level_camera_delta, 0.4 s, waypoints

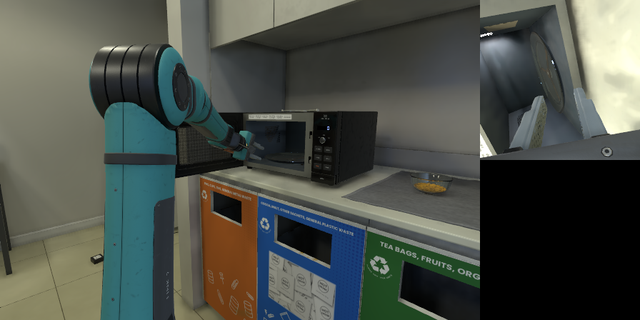R 80 160 1075, 67 39 63, -28 92 -27, 34. Base. Camera 1187, 0 17 98, 100 1 0

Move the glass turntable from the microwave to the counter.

R535515595508498491500
